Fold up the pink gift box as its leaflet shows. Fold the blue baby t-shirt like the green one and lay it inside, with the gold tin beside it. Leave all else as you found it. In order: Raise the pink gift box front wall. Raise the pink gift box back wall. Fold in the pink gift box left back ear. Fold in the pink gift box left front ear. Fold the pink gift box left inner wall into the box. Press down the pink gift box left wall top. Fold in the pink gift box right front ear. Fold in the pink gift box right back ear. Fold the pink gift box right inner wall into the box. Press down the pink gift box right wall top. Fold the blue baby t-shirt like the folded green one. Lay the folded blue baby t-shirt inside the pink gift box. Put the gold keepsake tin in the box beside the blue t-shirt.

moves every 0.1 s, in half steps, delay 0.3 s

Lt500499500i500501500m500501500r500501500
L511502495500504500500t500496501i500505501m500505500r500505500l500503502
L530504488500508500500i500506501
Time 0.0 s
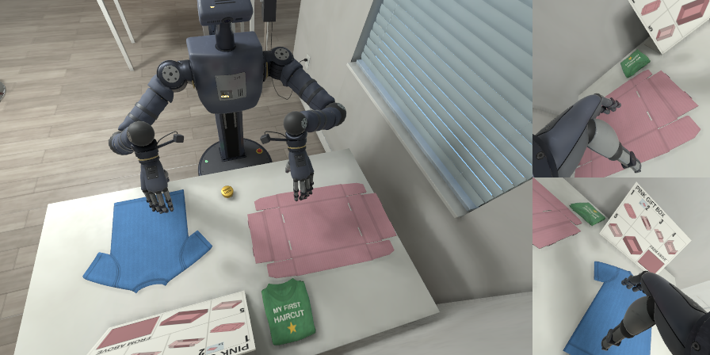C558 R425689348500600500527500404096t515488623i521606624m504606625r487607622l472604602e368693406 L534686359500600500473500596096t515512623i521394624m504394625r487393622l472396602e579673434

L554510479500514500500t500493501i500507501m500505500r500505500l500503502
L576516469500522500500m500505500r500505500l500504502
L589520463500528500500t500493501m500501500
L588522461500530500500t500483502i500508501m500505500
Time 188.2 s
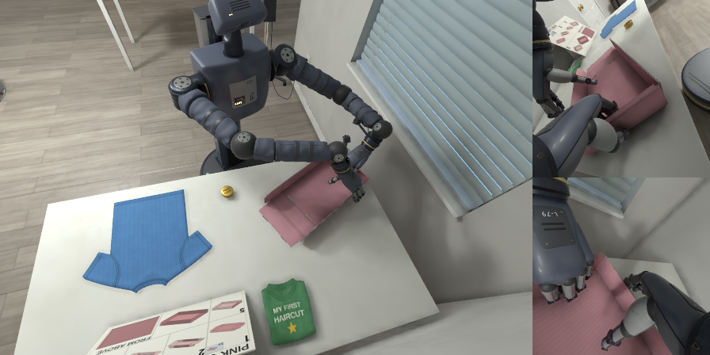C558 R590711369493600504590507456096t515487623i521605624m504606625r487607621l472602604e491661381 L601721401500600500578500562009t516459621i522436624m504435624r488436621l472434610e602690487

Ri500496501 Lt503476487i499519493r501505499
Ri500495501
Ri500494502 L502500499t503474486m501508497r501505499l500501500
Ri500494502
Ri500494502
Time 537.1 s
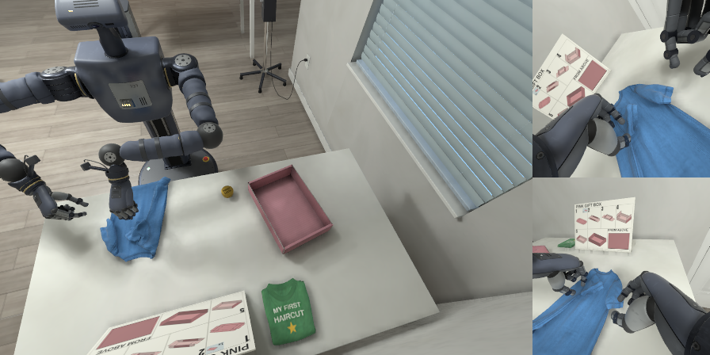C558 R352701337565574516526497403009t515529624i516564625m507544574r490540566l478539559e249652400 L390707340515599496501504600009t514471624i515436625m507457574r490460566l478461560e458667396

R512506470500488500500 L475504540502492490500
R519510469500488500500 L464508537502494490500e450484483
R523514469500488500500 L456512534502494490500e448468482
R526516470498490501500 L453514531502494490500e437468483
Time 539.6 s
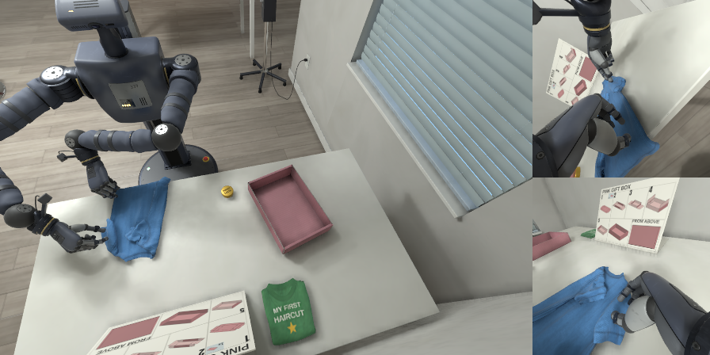C558 R368715320557574535554498416009t515529624i516564625m507544574r490540566l478539559e271663377 L364716364537593502487503599009t514471624i515436625m507457574r490460566l478461560e423664390

R535492481488520521500
R534492482489520523500
R530494484489520523500e566424480
R529496486490520522500e558448486
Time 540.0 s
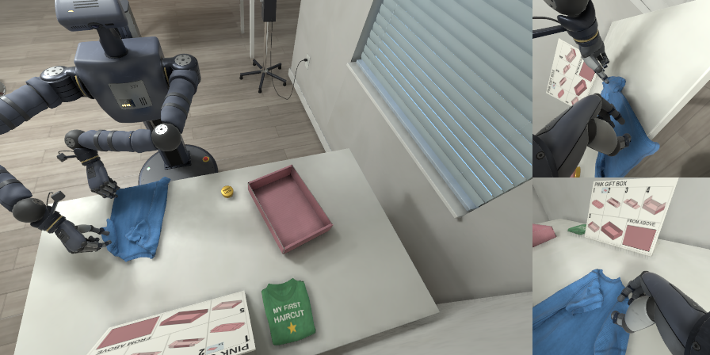C558 R373713316551582524545498411009t515529624i516564625m507544574r490540566l478539559e276654374 L364716364538593502487503599009t514471624i515436625m507457574r490460566l478461560e423664390

R529504486491520519500e549480486
R529510486491518519500e545506483
R527518487494518520500e541520483
R524522491493518519500
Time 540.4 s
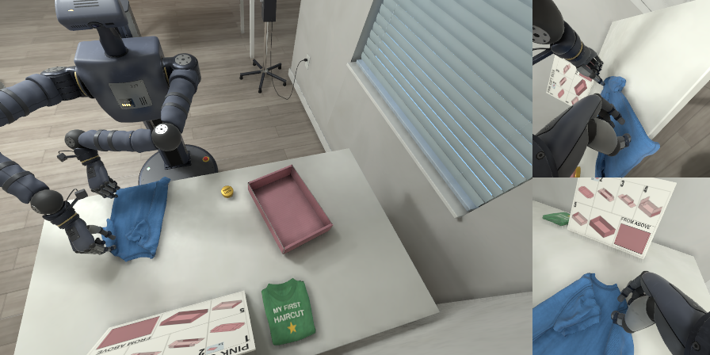C558 R379713313539591512533498406009t515529624i516564625m507544574r490540566l478539559e289638370 L364716364538593502487503599009t514471624i515436625m507457574r490460566l478461560e423664390

R515524495495512513500
R506522499497508508500
R500520500
R501518502
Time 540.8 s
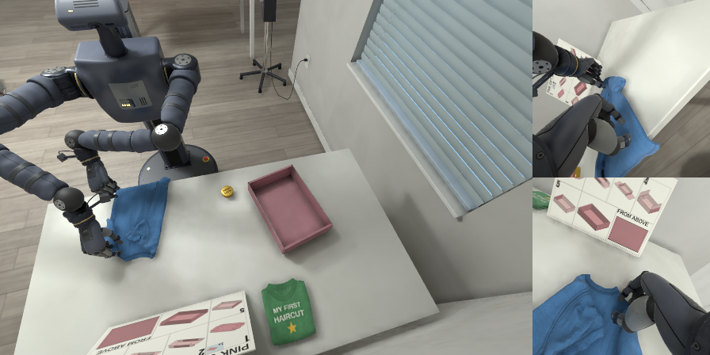C558 R384717310528596504522497403009t515529624i516564625m507544574r490540566l478539559e298641367 L364716364538593502487503599009t514471624i515436625m507457574r490460566l478461560e423664390

R506510499
R511504499
R520500500t500505499i500497499m499500499
R526500499t501511497i501491497m500500497r500501498l501500498
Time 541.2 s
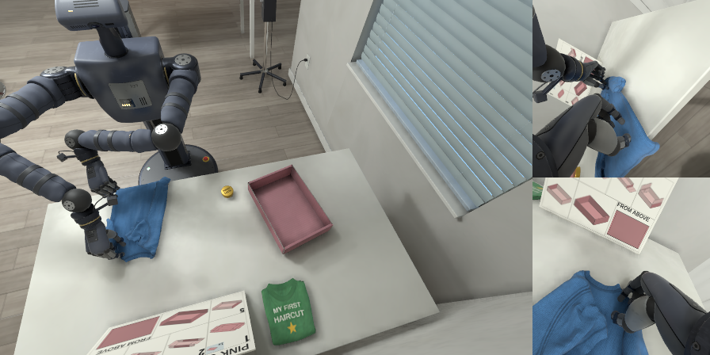C558 R384721310525597501519497402009t515529624i516564625m507544574r490540566l478539559e301643365 L364716364538593502487503599009t514471624i515436625m507457574r490460566l478461560e423664390

R527500496t501517495i502485496r500500497
R525498497t501513496m500500497l501501497
R517496499i501494498m500500497r500500497
R509494500t500502500i500499500m500500497r500500497l501500498 L500500500
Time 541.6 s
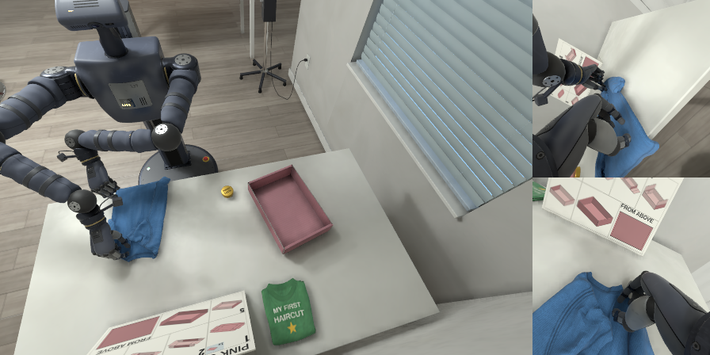C558 R389722309525597502519497402000t516536623i516559623m506544572r490540565l479539559e304644365 L364716364538593502487503599009t514471624i515436625m507457574r490460566l478461560e423664390

R502484499t500499501i500501501m500500497l500500498
R500472500t500497501i499503501m500500497r500500497l500500498e502476504
R498470501t499488503i498510503m500500502r500500502l500500502e500474504
R501478502e499486503
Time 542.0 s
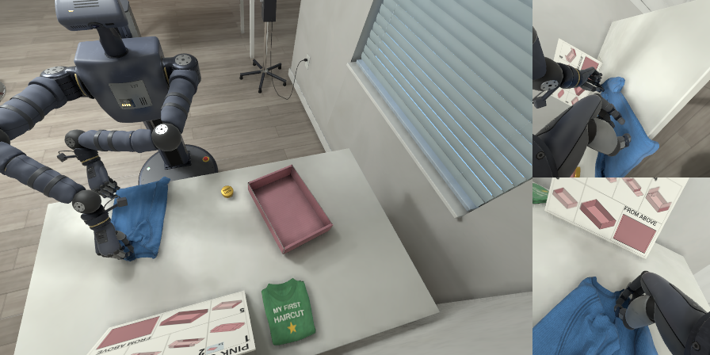C558 R392721309525597502519497402000t516542621i517553622m507544569r490540562l479540556e308644364 L364716364537593502487503599009t514471624i515436625m507457574r490460566l478461560e423664390

R500488500e498496501
Ri500502500m500500502r500500502l500500502
Rm500500502r500500502
Rm500500502l500500502
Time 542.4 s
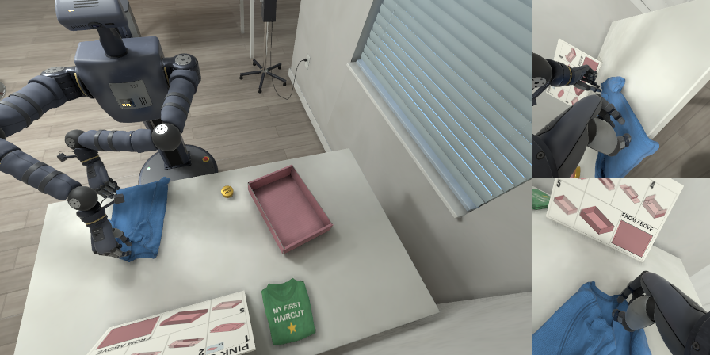C558 R392715309525597502519497402007t515531624i515563626m507544570r491540563l479540557e307640365 L364716364537593502487503599009t514471624i515436625m507457574r490460566l478461560e423664390

R498500501m499500502r499500502
R489498501501496497500m499500502l500499501
R478492499503492492500
R461488501505488487500m500500501
R449486504507486481500
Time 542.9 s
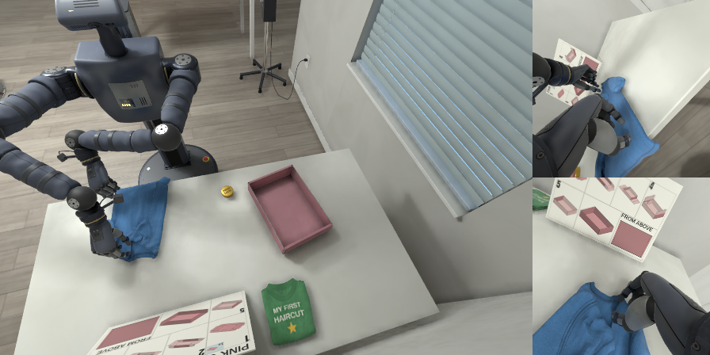C558 R392715309525597502519497402009t515529625i515564625m507544573r490540565l479540559e307640365 L364716364537593502487503599009t514471624i515436625m507457574r490460566l478461560e423664390

R442488509508484479500
R443492511507482477500
R448496516507482477500
R450498517508484479500
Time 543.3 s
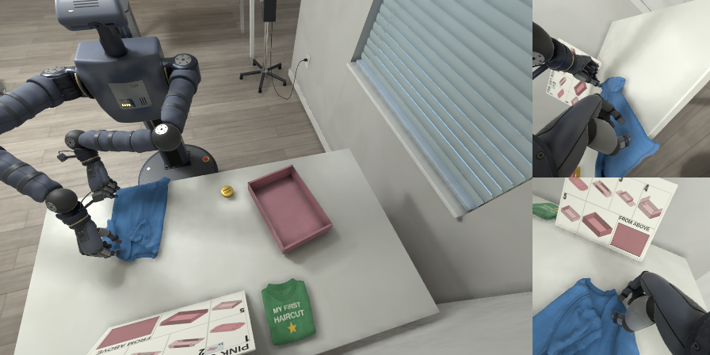C558 R383712310535593508528498404009t515529625i515564625m506544574r490540566l479539560e296641367 L364716364537593502487503599009t514471624i515436625m507457574r490460566l478461560e423664390

R453504522510484480500
R453508526510482480500
R453514531510482480500
R456516534509484482500
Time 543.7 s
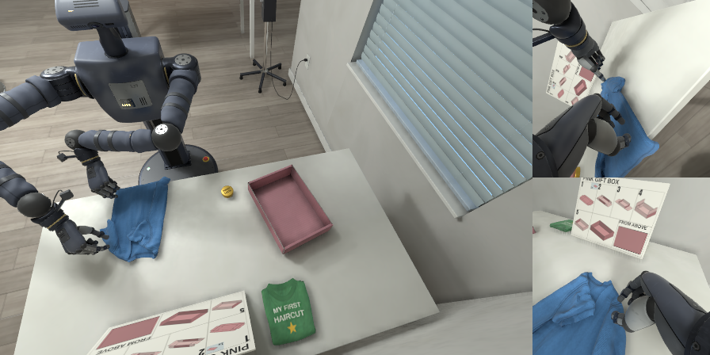C558 R373711313548586518539497408009t515529625i515564625m506544574r490540566l479539560e280647373 L364716364537593502487503599009t514471624i515436625m507457574r490460566l478461560e423664390

R468516530507486486500
R480512523506490489500
hold
hold
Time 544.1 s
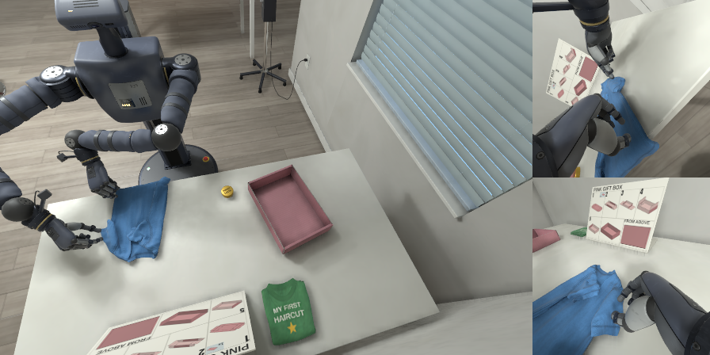C558 R363714320557577530549498413009t515529625i515564625m506544574r490540566l479539560e268660380 L364716364537593502487503599009t514471624i515436625m507457574r490460566l478461560e423664390

R500500500
hold
hold
R501504502
R504510503
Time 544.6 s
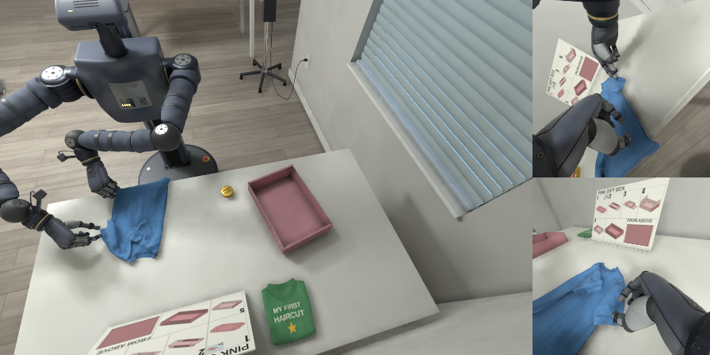C558 R362715323559574533551497414009t515529625i515564625m506544574r490540566l479539560e265664382 L364716364537593502487503599009t514471624i515436625m507457574r490460566l478461560e423664390

R504516503
R504520503e506504495
R503522501e506502495
R503522501e504506498
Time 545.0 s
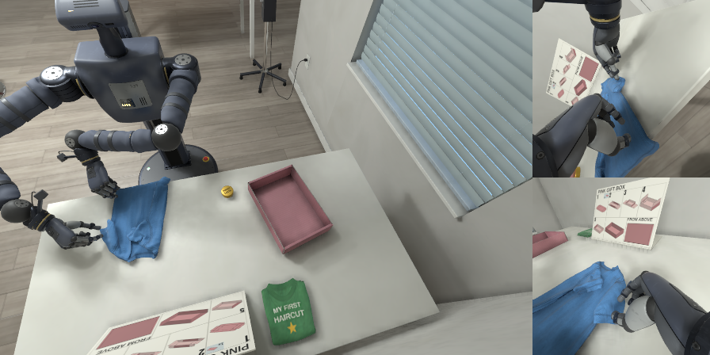C558 R362717323559574533552497414009t515529625i515564625m506544574r490540566l479539560e265665382 L364716364538593502487503599009t514471624i515436625m507457574r490460566l478461560e423664390

R500518500
R500512500
R500506500
hold
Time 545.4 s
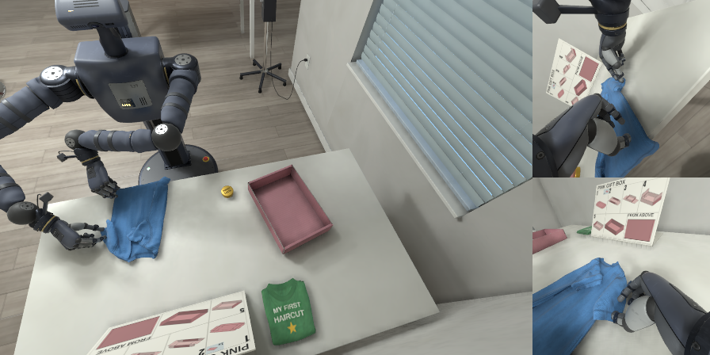C558 R362721323559574533551497414009t515529625i515564625m506544574r490540566l479539560e266666382 L364716364537593502487503599009t514471624i515436625m507457574r490460566l478461560e423664390

hold
hold
R501504502
hold
R501506502t498500499
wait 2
Rt497500500
hold
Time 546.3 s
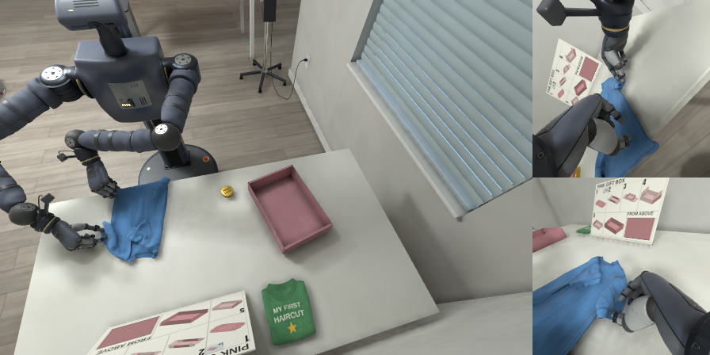C558 R362722323559574533551497414009t517530624i515564625m506544574r490540566l479539560e266667382 L364716364537593502487503599009t514471624i515436625m507457574r490460566l478461560e423664390

Rt496500500
Ri499500500
hold
Rt497502500i500496500
R500506500t498503500i500495500
Ri501495500
Rt499503500i501495500
Rt498503500i500495500
Ri500495500
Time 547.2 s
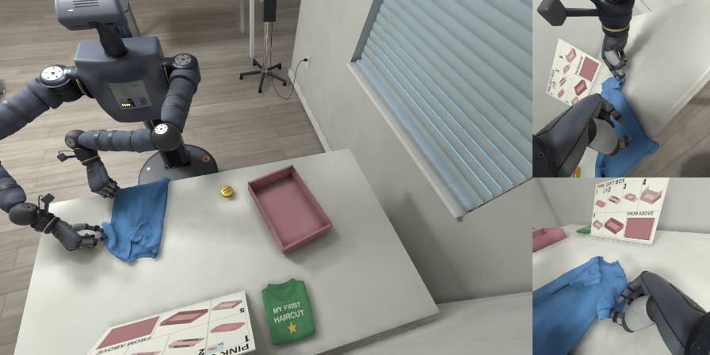C558 R362722323559574533551497414006t516531624i515561626m506544574r490540566l479539560e266667382 L364716364537593502487503599009t514471624i515436625m507457574r490460566l478461560e423664390

R501506502t498503501i501494500
Rt498503500i501494499
R501508502t498504500i501493498
Rt498506500i501494498
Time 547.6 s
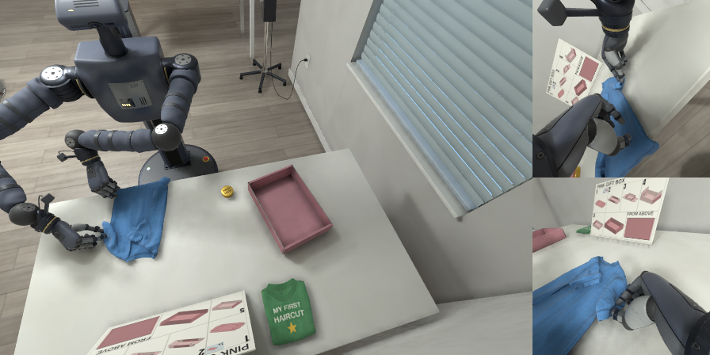C558 R362722323559574533551497414000t517534624i516556626m506544574r490540566l479539560e266667382 L364716364537593502487503599009t514471624i515436625m507457574r490460566l478461560e423664390

hold
Rt497502499i500499500
Rt498509496i501491497m500500499r500501499l500500499
Rt498516494i502484494m500500497r500500497l501500497
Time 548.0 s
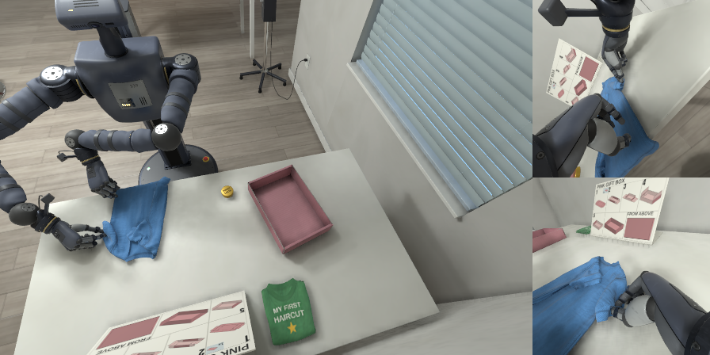C558 R362722323559574533551497414000t518537625i517552626m506544574r490540566l479539560e266667382 L364716364538593502487503599009t514471624i515436625m507457574r490460566l478461560e423664390

Rt499520493i504480492
Rm500500497r500500497l501501497
Rm500500497r500500497l501501497
R501508502t499521492m500500497
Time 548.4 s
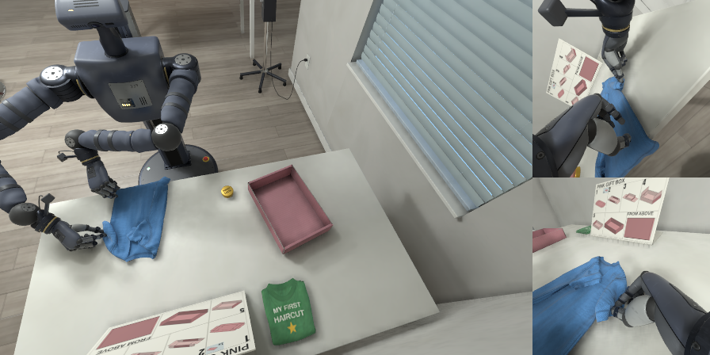C558 R362722323559574533551497414000t518537625i516552626m506544573r490540565l479539558e267667382 L364716364537593502487503599009t514471624i515436625m507457574r490460566l478461560e423664390

Rm500500497r500500497l500500498
R501510502m500500497r500501497l500500498
Rm500500497l500500498
Rm500500497r500501498l500501498
Rm500500497r500501498
R501508502m500501498l500501499
R498504501501496502500m500501498r500501499l500501499
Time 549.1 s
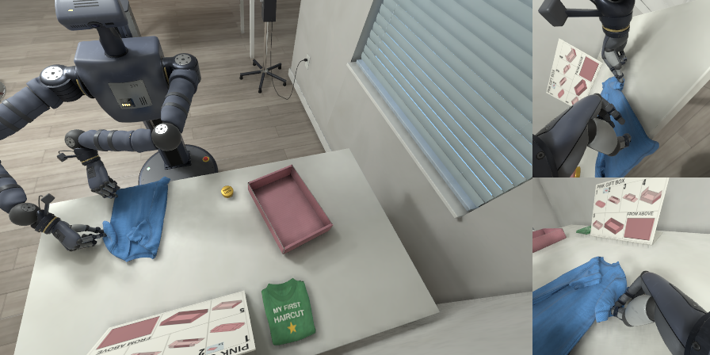C558 R362722323559574533551497414000t518537625i517551625m506544567r490540559l479540553e267667382 L364716364538593502487503599009t514471624i515436625m507457574r490460566l478461560e423664390

R497496499501494502500r500501499
R495486494500492500500
R490478489500488500500r499501499
R489482485500482500500
R486490480500478500500
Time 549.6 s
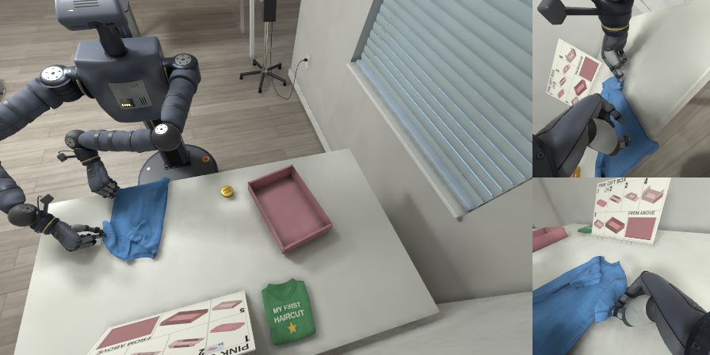C558 R362722323558574534553498415000t518537625i517551625m506545563r490542557l478541551e267668381 L364716364537593502487503599009t514471624i515436625m507457574r490460566l478461560e423664390

R485498476500476500500r500501500
R483498473500476500500
R482498471500476500500
R483498468500474500500
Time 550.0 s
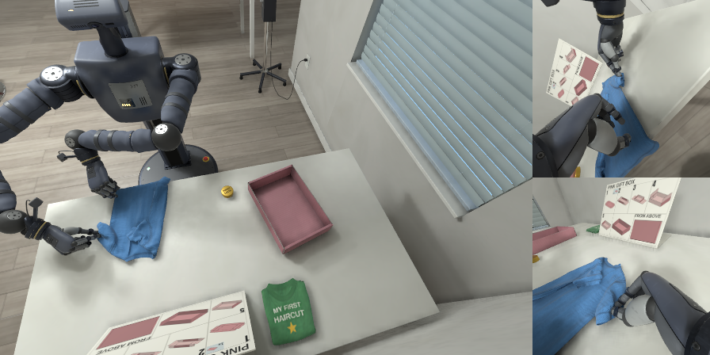C558 R359719320553574541563498422000t518537625i517551625m506545563r489543556l478542551e270669379 L364716364537593502487503599009t514471624i515436625m507457574r490460566l478461560e423664390

R488500470498474501500
R495500471498476501500
R503500472500478500500
R510500473500480500500
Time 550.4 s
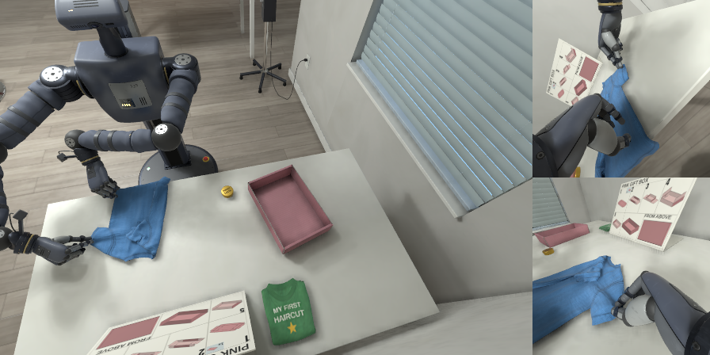C558 R355719314545574550576498435000t518537625i517551625m506545563r490543556l478542551e280672374 L364716364538593502487503599009t514471624i515436625m507457574r490460566l478461560e423664390

R516500477501482502500
R517500485501488502500
hold
hold
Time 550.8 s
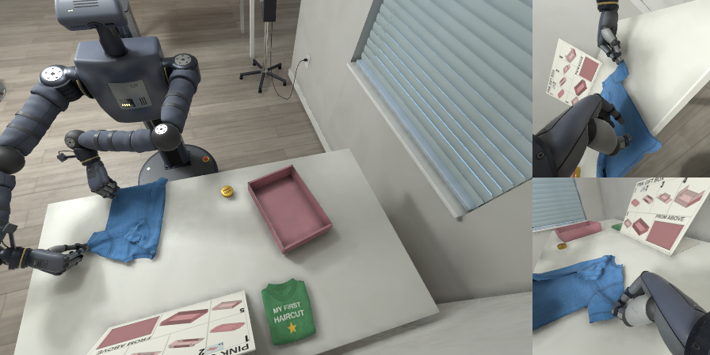C558 R355719308536574557586497449000t518537625i517551625m506545563r490543556l478542551e298673367 L364716364538593502487503599009t514471624i515436625m507457574r490460566l478461560e423664390

R496500500498500501500
hold
R502500499500500500500
hold
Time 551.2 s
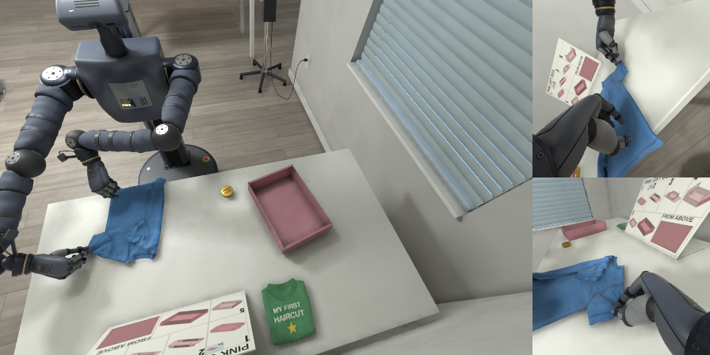C558 R357719307533574559589498454000t518537625i517551625m506545563r490543556l478542551e314672364 L364716364537593502487503599009t514471624i515436625m507457574r490460566l478461560e423664390

hold
hold
R494510505
R490516511
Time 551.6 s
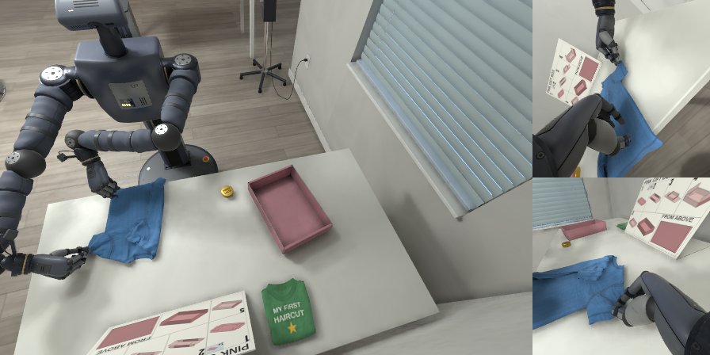C558 R357719307533574559589497454000t518537625i517551625m506545563r490543556l478542551e314672364 L364716364537593502487503599009t514471624i515436625m507457574r490460566l478461560e423664390

R492512511
hold
R501500502
hold
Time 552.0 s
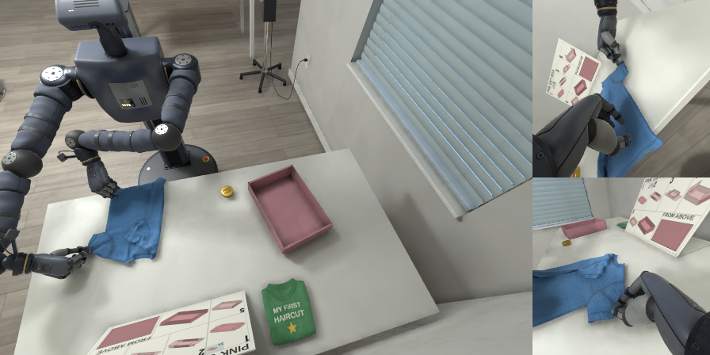C558 R356720308532574559589498454000t518537625i517551625m506545563r490543556l478542551e309673365 L364716364537593502487503599009t514471624i515436625m507457574r490460566l478461560e423664390

hold
hold
Rt498515494i502489495m500500503r500499502l500499501
Rt498503498i500502499m500499506r500499503l500499503
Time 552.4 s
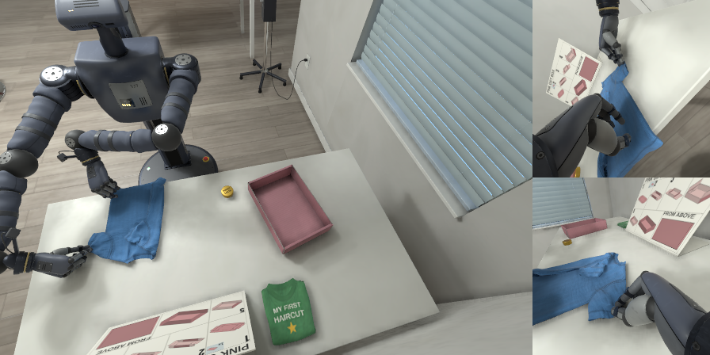C558 R356721308532574559589497454000t518537625i517551625m506545563r490543556l478542551e306673365 L364716364537593502487503599009t514471624i515436625m507457574r490460566l478461560e423664390

Rt497494499i498513501m500499510r500498508l501497506
Rt497492500i499512500m500499508r500498507l501498507
Rt498491501i499511500m500500505l501499505
Rt499496500i499504499m500500502r500499503
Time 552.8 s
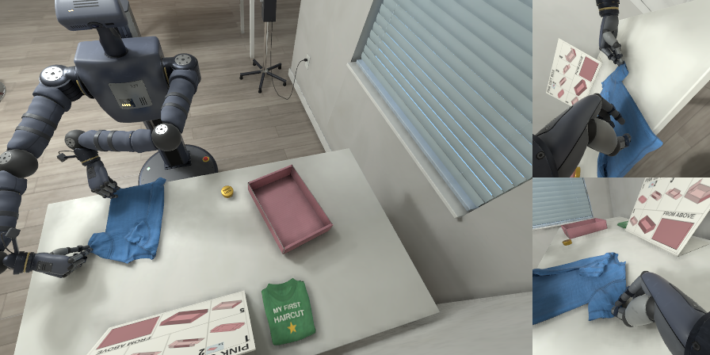C558 R356721308533574559589497454000t518537625i516552626m506545564r490543557l478541552e306673365 L364716364537593502487503599009t514471624i515436625m507457574r490460566l478461560e423664390

Rt500499500i500501500l500500501
hold
hold
R496488502500510500500 L496500500
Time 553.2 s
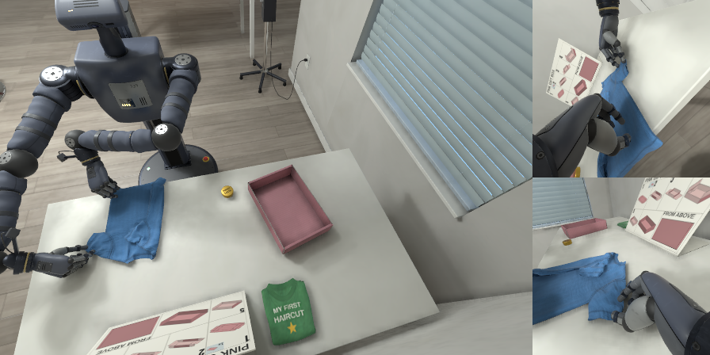C558 R356721308533574559589497454009t515529624i515564625m506544574r490540565l479539559e306673365 L364716364537593502487503599009t514471624i515436625m507457574r490460566l478461560e423664390

R493478503500520500500 L493500499
R489476505500524500500 L490500498
R492482506500524500500 L490500498
R494488505500528500500 L493500499
R494494505501532497500 L495500498501500502500
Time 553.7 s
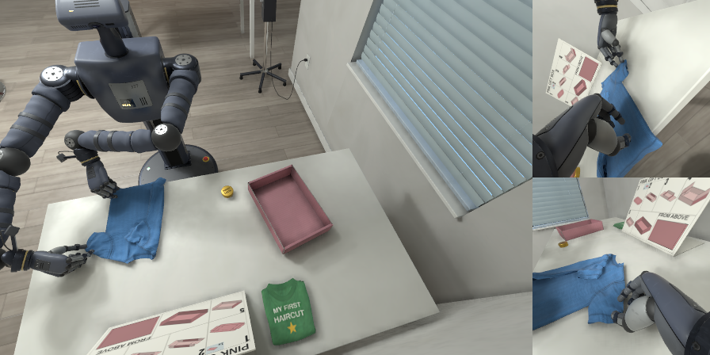C558 R355719308536574556585498448009t515530624i516564626m506544574r490540566l478539559e297673367 L364716363537593502487503599009t514471624i515436625m507457574r490460566l478461560e423664390

R492496506501534497500e435490530 L493498499
R493496508501536497500 L493500499
R494494507501536497500 L495500498499502503500
R494498507502534499500 L497500499
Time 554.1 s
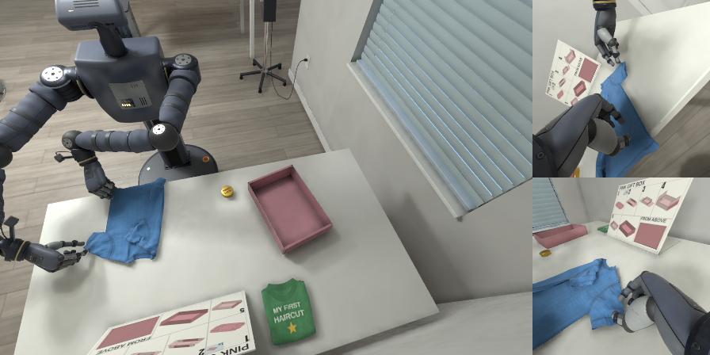C558 R354716309547574548573498432009t515530624i516564626m506544574r490540566l478539559e281672373 L362716363537593502487503599009t514471624i515436625m507457574r490460566l478461560e421664390

R496498506500534500500 L497498499
R496498506500534500500 L495500498
R496496506499534498500 L495500498499500503500
R497498508501534497500e476462515
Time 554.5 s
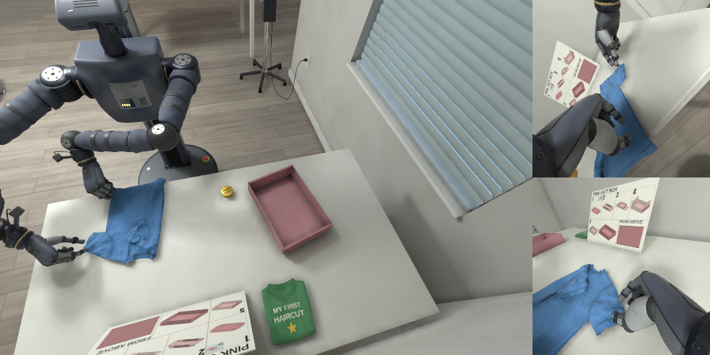C558 R353715310558573536556497417009t515530624i516564626m506544574r490540566l478539559e269669380 L360716363536593502487503599009t514471624i515436625m507457574r490460566l478461560e421664390

R499498507502534499500 L500500500
R498498505500532500500 L498500501500502500500
R500498504499520498500
R499498503501508497500 L500498500
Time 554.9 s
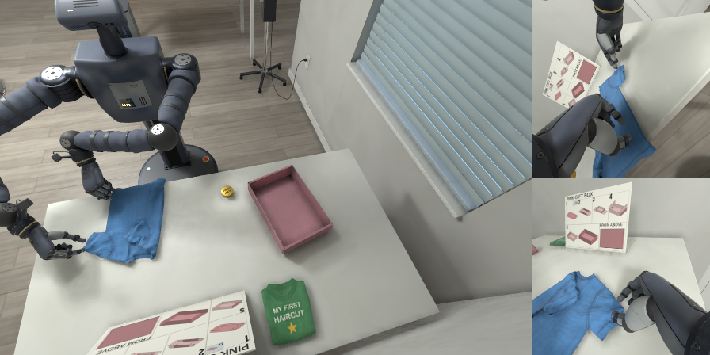C558 R352715311566572519530497405009t515530624i516564626m506544574r490540566l478539559e263663384 L359716362535594501488503599009t514471624i515436625m507457574r490460566l478461560e420664390

hold
hold
R502510504 L498508501
R504518505 L497514499
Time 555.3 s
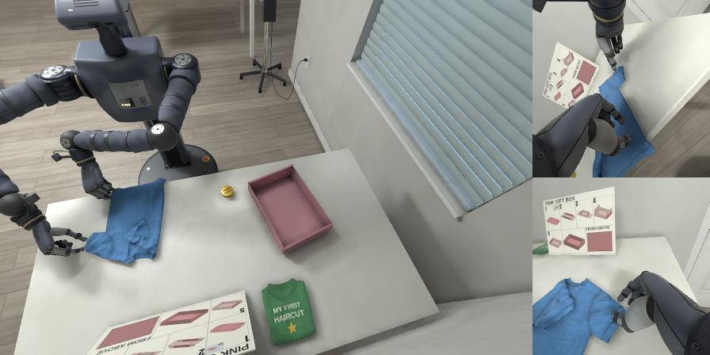C558 R353714312569572508515497401009t515530624i516564626m506544574r490540566l478539559e262655385 L359716362535594501488503599009t514471624i515436625m507457574r490460566l478461560e420664390

R504522505 L497516499
R502520504 L497516499
R501518502 L498516501
R501516502 L499514503
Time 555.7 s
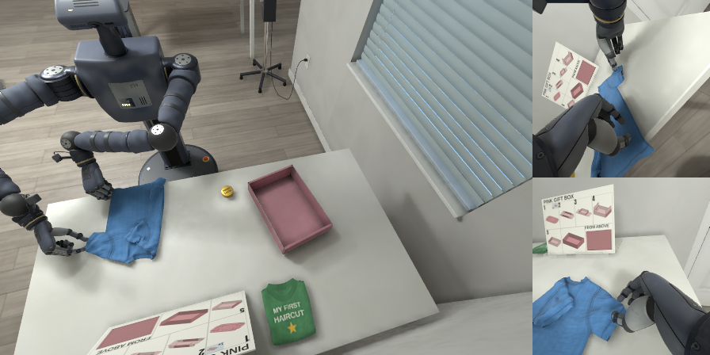C558 R353716312569572508515497401009t515530624i516564626m506544574r490540566l478539559e262655384 L359717362535594501488503599009t514471624i515436625m507457574r490460566l478461560e420665390

R500514500 L501512502
R500514500 L500512500
L500508500e501514502
hold
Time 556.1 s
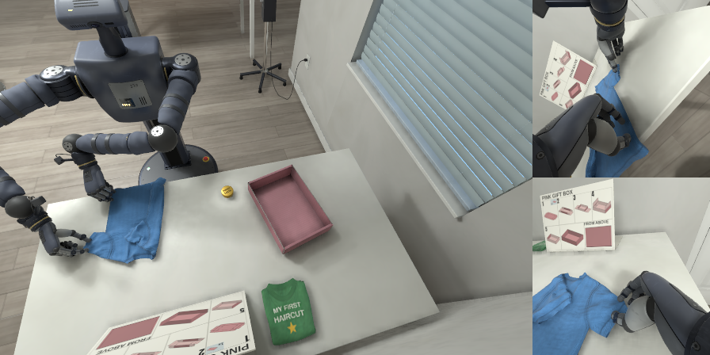C558 R353720312569572508515497401009t515530624i516564626m506544574r490540566l478539559e263656384 L358721362535594501488503599009t514471624i515436625m507457574r490460566l478461560e419667390

L502504499501500502500t502499501
Lt502500501i500501500
Rt498500500 Lt502495499i501506499r500500499l501500499
R500504500 Lt502491497i501510497m500500497r500500497l501500497
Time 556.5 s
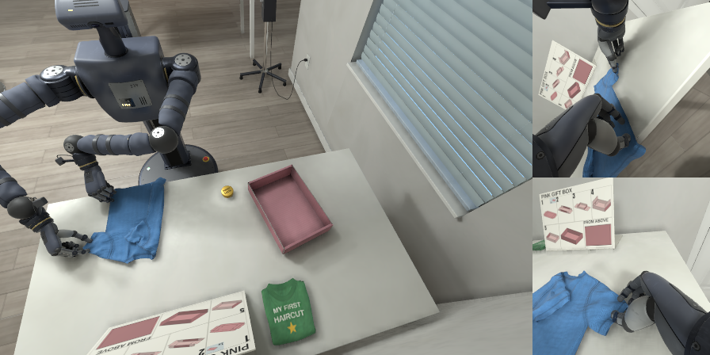C558 R353722313569572508515497401009t516530624i516564626m506544574r490540566l478539559e263657383 L358722362535594501488503599009t514470624i515436625m507457574r490460566l478461560e419669391

Rt498499500 Lt502493498i501507498
R500506500 Lt501498500i500502500m500500497r500500497l501500497
Rt497499500 Lt500502501i499498501m500500497r500500497l501500497
Lt500503501i499497501r500499498l500499498
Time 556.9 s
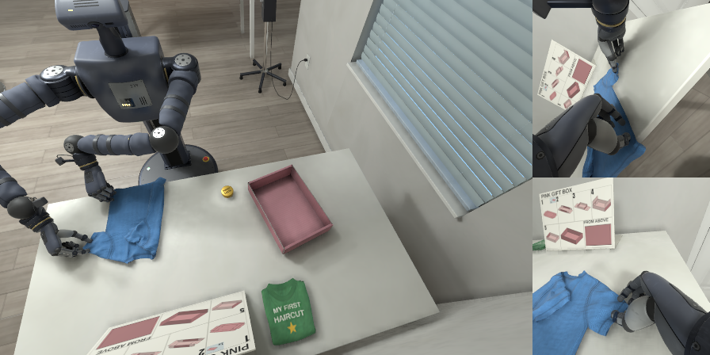C558 R353722313569572508515497401008t516530624i516564626m506544574r490540566l478539559e263657383 L358722362534594501488503599006t514469624i516439625m507457574r490460566l479461560e420669391

L500504500i500498501
Rt496498500 Lm500500501r500499501l500499501
Lt501502501i500498501
Rt496498500 Lm500500502r500500502l500500502
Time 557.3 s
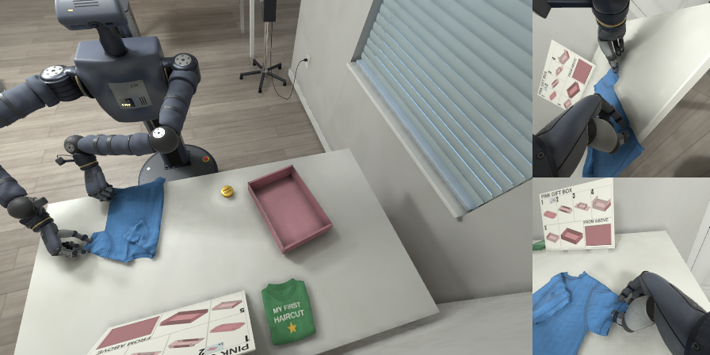C558 R353722313569572508515497401008t516531624i516564626m506544574r490540566l478539559e263658384 L358722362534594501488503599000t515464623i516443624m507457570r490460562l479461556e420669391

Lm499500502
Ri500499500 Lr500500502
Rt498503500i500495500 Lt501497499i500503499r500500501
Rt499504500 Lt501491497i501509497m500499499r500500499l501500499
Ri500494500 Lt502485496i502514495m500500497r500500497l501499498
R501506497t499504500i501494500 Lt502488496
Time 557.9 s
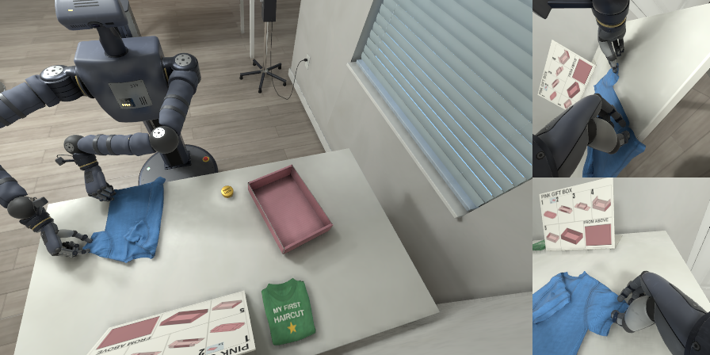C558 R353722313569572508515497401008t516530624i516564626m506544574r490540566l478539559e263658383 L358722362534594501488503599001t514466623i516442625m506457571r490459563l478460557e419669391

R501506497t498503500i501494500 Lm500500497r500500497l500500498
Rt498503500i501494500 Lt502489496i502512495m500500497r500500497l500500498
Rt498504500i501494499 Lm500500497l500500498
R500506500i501494498 L502506499m500500497r500499497l500499498
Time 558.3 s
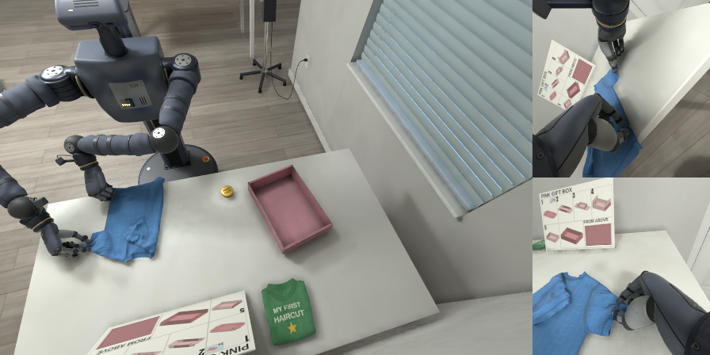C558 R353722313569572508515497401002t517534624i516559626m506544574r490540566l478539559e263658383 L358722362534594501488503599000t515461622i516446624m506456570r490459562l479460556e419669391

R500508500t497504500i500494498 Lm500500497l500499498
Ri500495499 L502504499l500499498
Rt497501500i500498500 Lm500499498r500499498
Rt498509497i501492497m500500499r500500499
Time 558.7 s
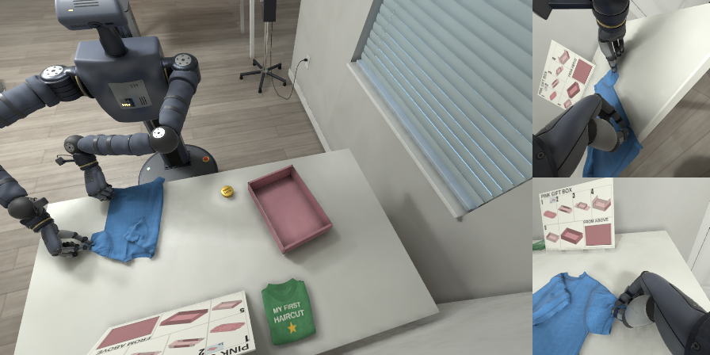C558 R353722313569571508515497401000t518537625i517552626m506544574r490540566l478539559e263658383 L358722362534594501488503599000t515461622i516446624m506456566r490459559l478459553e419669391

Rt499516494i503485494m500500497r500500497l501501498 Lr499499499
Rt499520492i503481492l501501497
R499508498i503481492m500500497r500500497 L502506499
Rm500500497r500500497l501501498 Lr500499500
